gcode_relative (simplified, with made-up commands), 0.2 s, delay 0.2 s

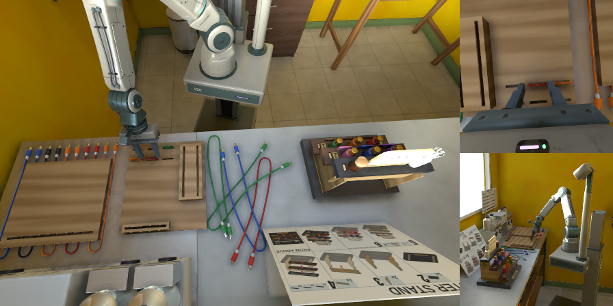R 517 -148 54, 34 10 -94, 28 -96 0, 48. Base. Camera 740 193 740, -39 -8 -92, -21 98 1

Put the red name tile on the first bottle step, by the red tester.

G91 G1 X0.1 Y0.3 Z-4.2
